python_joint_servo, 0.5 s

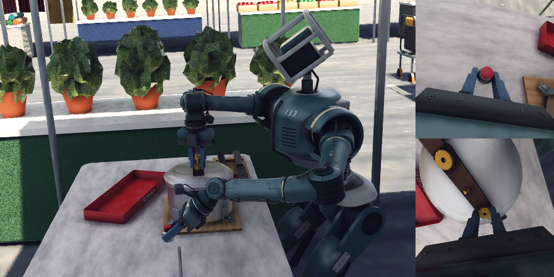R joints 98 10 -79 86 -83 103 -156, 437 19 201, 0 -1 -100, -80 60 0, 24. L joints 80 57 -90 102 -123 39 35, 597 220 80, 68 -30 -67, -40 -92 0, 31. Torso joints 261. Base. Camera 887 1583 793, -28 -91 -30, -95 31 -5
right.servo_j([1.709, 0.168, -1.385, 1.499, -1.447, 1.793, -2.714])
right.gripper.move(0.024)
left.servo_j([1.389, 0.998, -1.578, 1.777, -2.148, 0.681, 0.619])
left.gripper.move(0.031)
torso.move(0.261)
base.move(0.000, 0.000, 0.000)

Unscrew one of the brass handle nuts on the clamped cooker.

right.servo_j([1.783, 0.177, -1.475, 1.490, -1.364, 1.724, -2.134])
right.gripper.move(0.034)
left.servo_j([1.392, 0.999, -1.577, 1.779, -2.145, 0.684, 0.618])
left.gripper.move(0.000)
torso.move(0.260)
